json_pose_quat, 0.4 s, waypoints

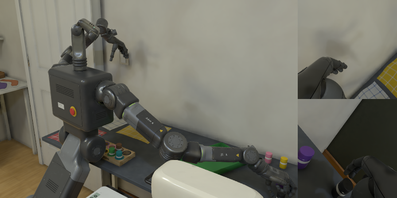R 336 -851 50, 12 -22 -97, 44 -87 25, 48, tips 15 16 124, 24 79 125, 6 80 125, -10 40 66, -21 39 59. L 418 201 445, 0 0 -100, -99 10 0, 96, tips 15 12 123, 21 -106 124, 4 -106 125, -13 -107 122, -28 -104 102. Base. Camera -760 -1121 831, 69 63 -35, 67 -74 0
{"right": {"position": [0.336, -0.851, 0.050], "rotation": [0.121, 0.965, 0.230, 0.031], "gripper": 0.048, "thumb": [0.015, 0.016, 0.124], "index": [0.024, 0.079, 0.125], "middle": [0.006, 0.080, 0.125], "ring": [-0.010, 0.040, 0.066], "little": [-0.021, 0.039, 0.059]}, "left": {"position": [0.418, 0.201, 0.445], "rotation": [0.001, 0.670, -0.742, 0.000], "gripper": 0.096, "thumb": [0.015, 0.012, 0.123], "index": [0.021, -0.106, 0.124], "middle": [0.004, -0.106, 0.125], "ring": [-0.013, -0.107, 0.122], "little": [-0.028, -0.104, 0.102]}, "base": [0.000, 0.000, 0.000]}

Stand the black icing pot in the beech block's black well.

{"right": {"position": [0.336, -0.851, 0.046], "gripper": 0.047, "thumb": [0.015, 0.017, 0.124], "index": [0.024, 0.077, 0.125], "middle": [0.006, 0.078, 0.125], "ring": [-0.010, 0.040, 0.067], "little": [-0.021, 0.038, 0.059]}}
